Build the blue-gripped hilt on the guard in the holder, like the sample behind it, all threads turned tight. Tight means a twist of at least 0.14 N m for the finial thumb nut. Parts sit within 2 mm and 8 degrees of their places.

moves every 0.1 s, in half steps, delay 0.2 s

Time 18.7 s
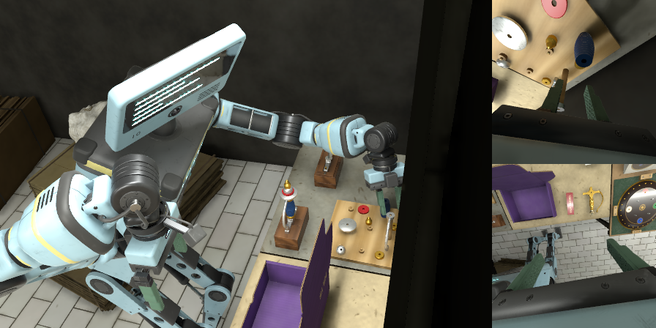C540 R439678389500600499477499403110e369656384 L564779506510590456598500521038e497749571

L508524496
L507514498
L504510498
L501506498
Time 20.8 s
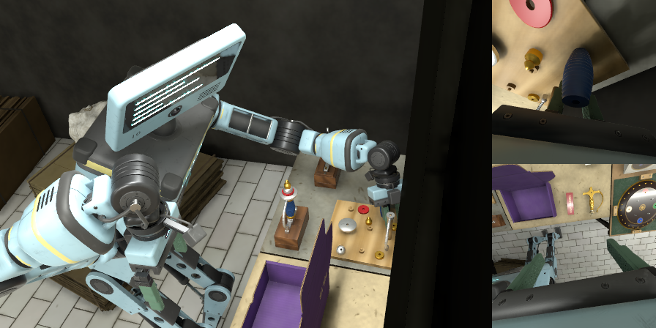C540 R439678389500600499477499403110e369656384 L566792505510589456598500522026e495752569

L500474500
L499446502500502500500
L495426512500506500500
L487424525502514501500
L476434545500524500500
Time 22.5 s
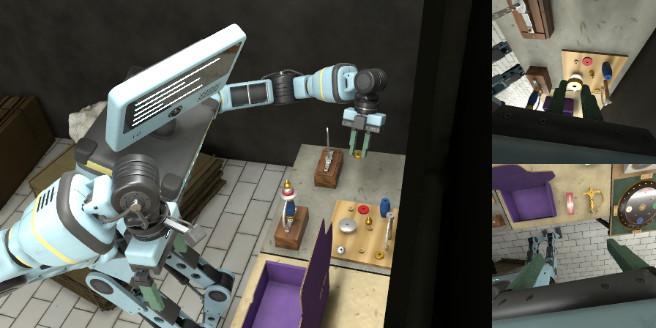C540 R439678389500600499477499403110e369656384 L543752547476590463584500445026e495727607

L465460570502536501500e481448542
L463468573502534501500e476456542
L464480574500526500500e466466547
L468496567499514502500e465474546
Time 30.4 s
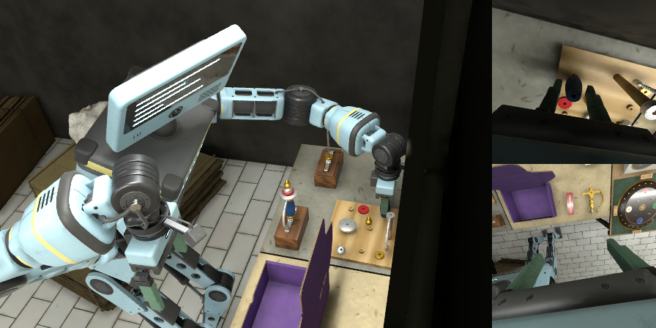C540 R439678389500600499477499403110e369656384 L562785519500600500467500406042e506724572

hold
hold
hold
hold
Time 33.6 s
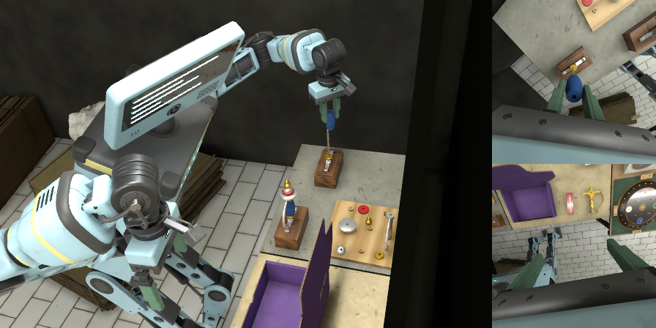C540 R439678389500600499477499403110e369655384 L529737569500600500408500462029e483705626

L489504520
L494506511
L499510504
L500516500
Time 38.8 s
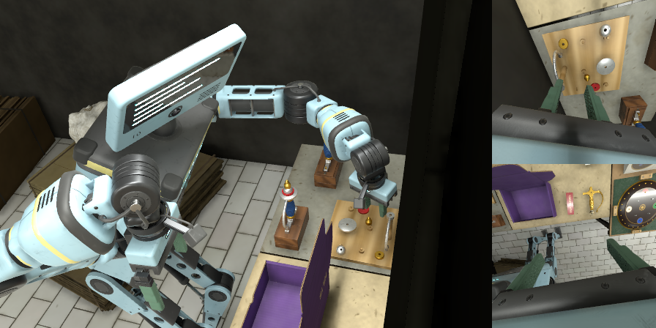C540 R439678389500600499477499403110e369656384 L550761489513598513432499574039e506710550

L509584474500512497500
L504598493
L500586500
L500562500
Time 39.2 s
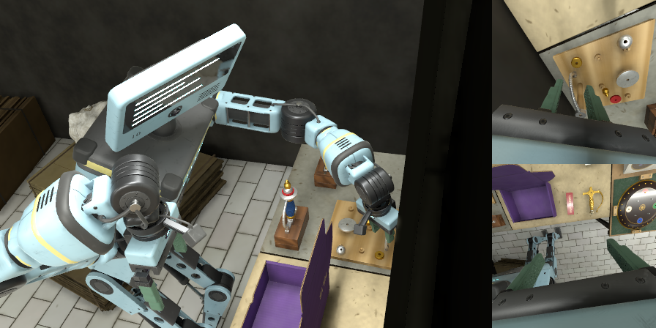C540 R439678389500600499477499403110e369656384 L553778482517598513441500580039e503719541

L500534500
L500514500
hold
hold
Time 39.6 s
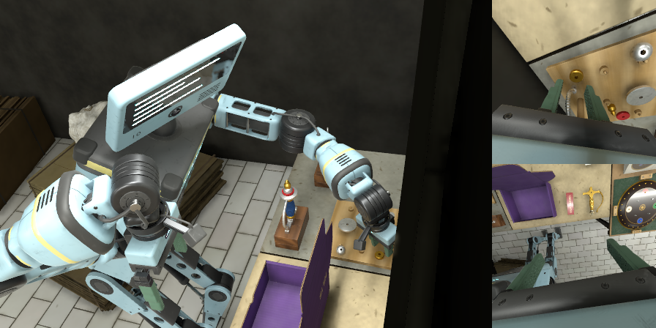C540 R439678389500600499477499403110e369656384 L553787482517598512440500580039e502724540

hold
L497510500
L496522502e498504499
L499528502
L500522500
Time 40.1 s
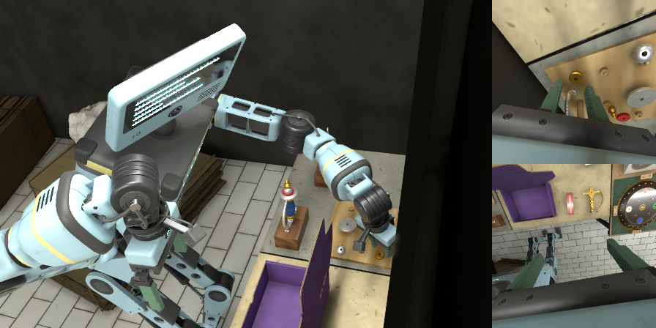C540 R439678389500600499477499403110e369656384 L552790483517598513440500580039e502724540

hold
L500504500
L500500500500500500477
hold
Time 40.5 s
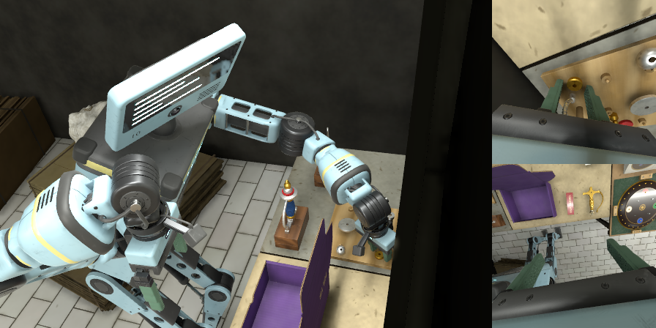C540 R439678389500600499477499403110e369656384 L552793483517598512440500580039e501726539

L500500500
hold
hold
hold
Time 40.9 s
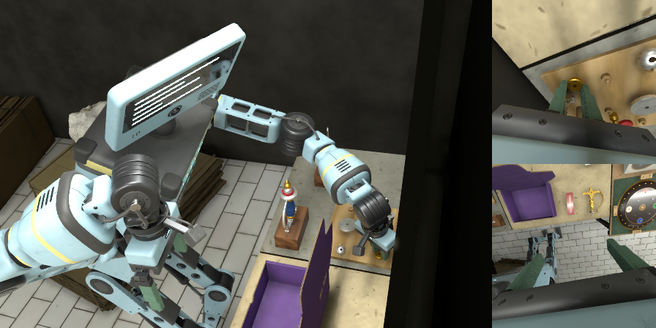C540 R439678389500600499477499403110e369656384 L552793483517598513440500580024e501726539

L497478497
L494450492
L490422487
L486408483
L483400489
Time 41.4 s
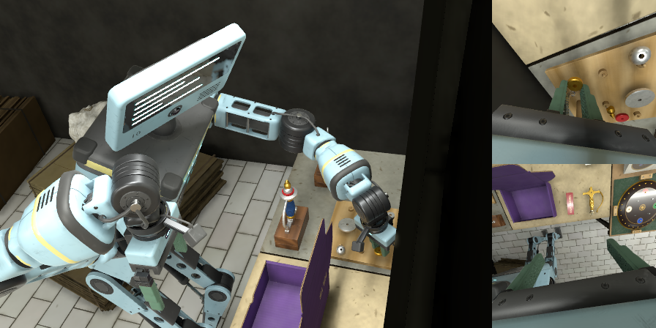C540 R439678389500600499477499403110e369656384 L551783481517598512440500580024e503721540

L482406503502496501500e509448518
L482422534502484501500e515456541
L483442564500472500500e519470565
L482454584499464502500
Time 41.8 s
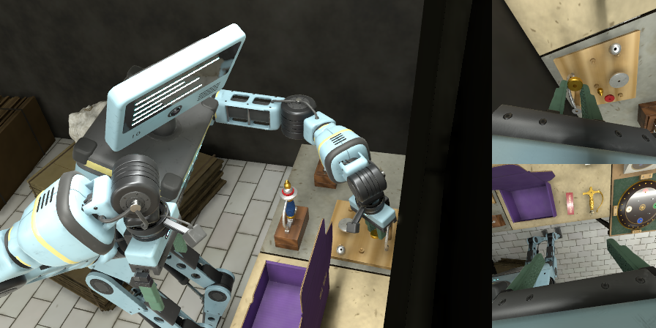C540 R439678389500600499477499403110e369656384 L547763482517598514437500577024e505711545

L482460591499464502500
L481464596502464501500
L482462597502464501500e503466588
L484462595502464501500e497448586
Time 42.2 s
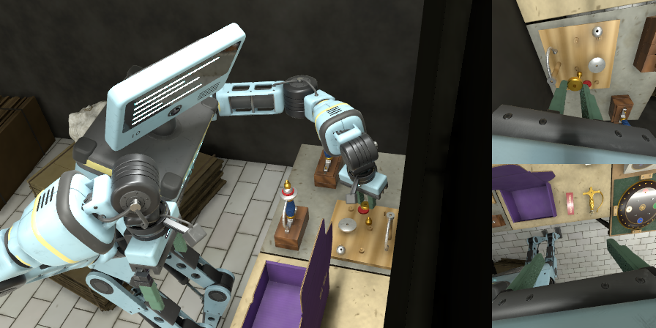C540 R439678389500600499477499403110e369656384 L543754501513598517419501558024e508707563

L481460596502462501500e490448585
L479462594502462501500e484454583
L482462594500464500500e478456583
L481464596499464502500e474460582
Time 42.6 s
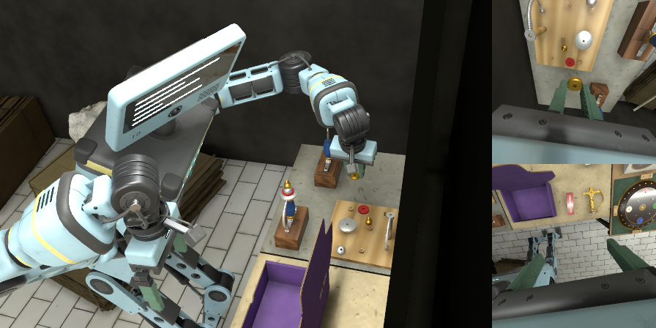C540 R439678389500600499477499403110e369656384 L538745522508598520406501534024e506697582

Re500498500 L482460594499462502500e468460577
L482460594502464501500e464468574
L480462593502464501500e460468571
L480460593502464501500e458472567
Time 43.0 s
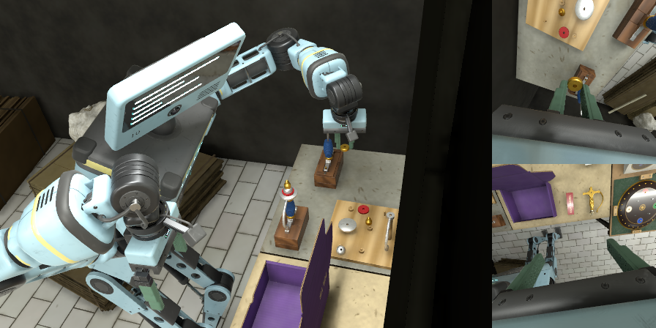C540 R439678389500600499477499403110e369656384 L534737542502598520400500507024e499689599

L482462591500464500500
L482474584500466500500
L484490575502466501500
L489532551502478501500
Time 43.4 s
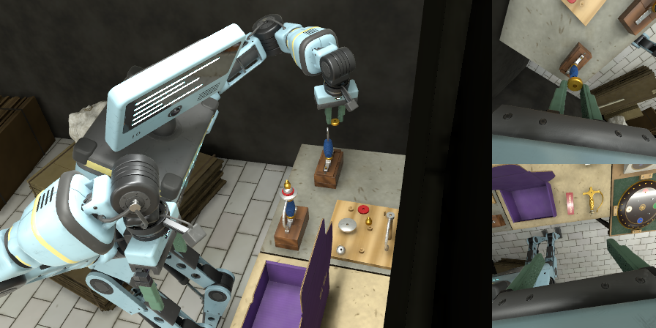C540 R439678389500600499477499403110e369656384 L530729562496598520402500481024e489686614

L495572525
L498576509e497526513
L500558503e498512506
L500534500e499510504
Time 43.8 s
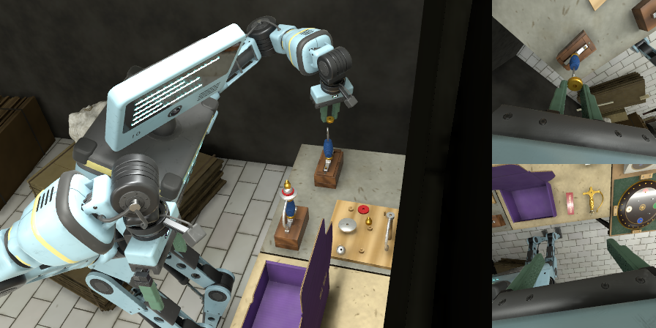C540 R439678389500600499477499403110e369656384 L528742569494598520404500471024e486691620

L500514500e500510503
L501502498
hold
hold
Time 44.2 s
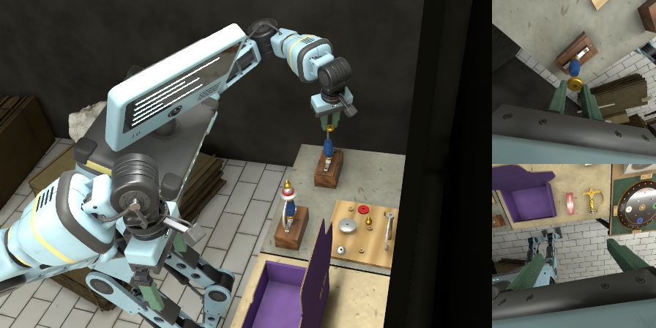C540 R439678389500600499477499403110e369656384 L528745569494598520404500471024e486693621

hold
L494500516
L490502531
L491502526
L496504515
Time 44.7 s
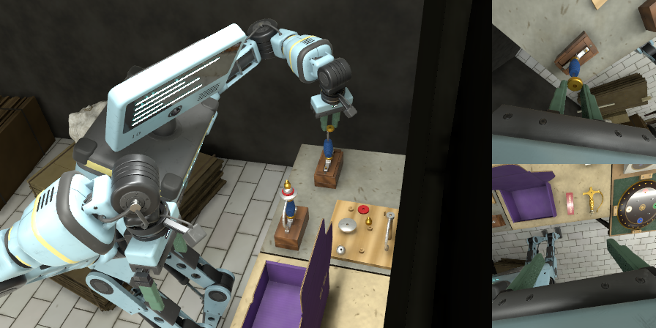C540 R439678389500600499477499403110e369656384 L527745571494598520404500471024e484694623

L499510504
L500516500
L500522500
L500526500
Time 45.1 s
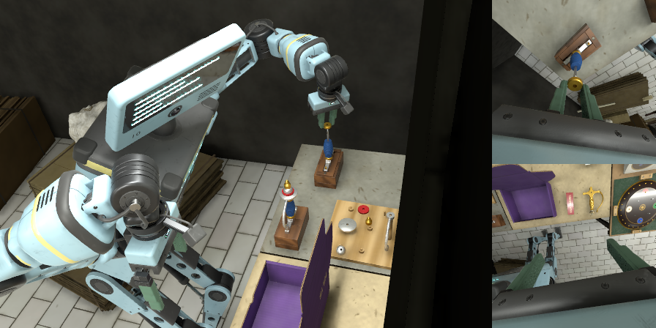C540 R439678389500600499477499403110e369656384 L526747574494598520404500471024e483695624

L500518500
L500506500
hold
hold
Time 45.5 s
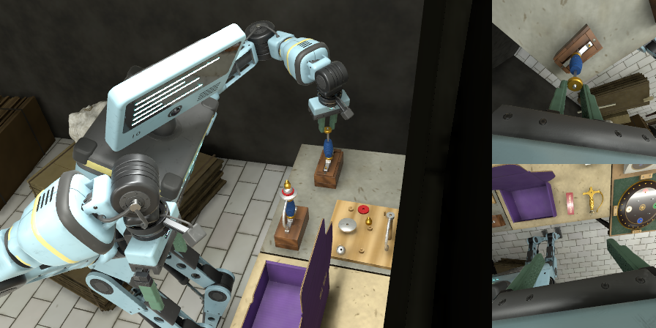C540 R439678389500600499477499403110e369656384 L526750574494598520404500471024e483696624

L500504497
L498502496
L500502500
L504500508
L501500506
L498502499
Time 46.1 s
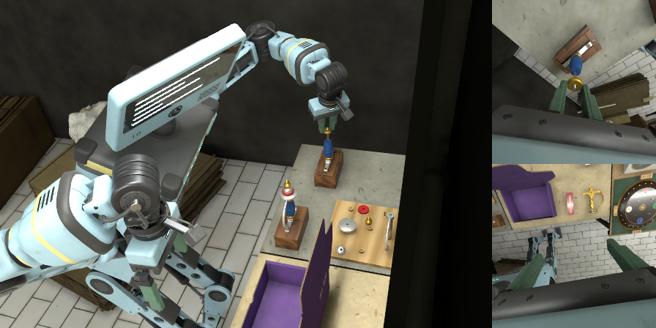C540 R439678389500600499477499403110e369656384 L527751574494598520404500471024e483696625

hold
hold
hold
L500522500e503502497
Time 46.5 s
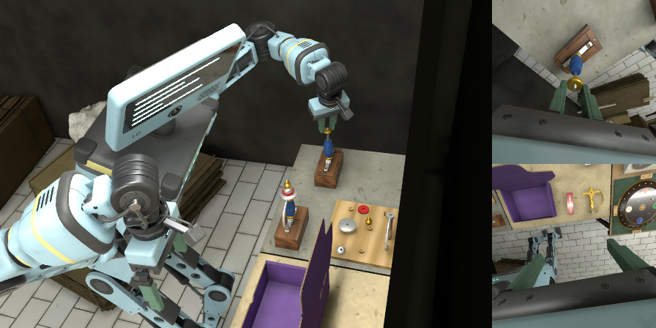C540 R439678389500600499477499403110e369656384 L526751574494598520404500471024e483696625

L498542499e503508500
L498546499e503512500
L500536500
L500520500
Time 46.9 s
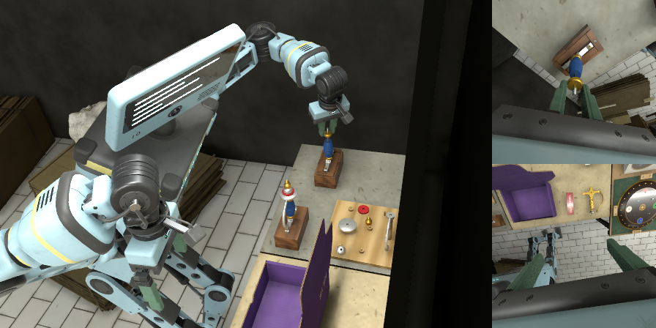C540 R439678389500600499477499403110e369656384 L526757574494598520404500471024e484698624

L500506500
hold
hold
L500504500500500500511
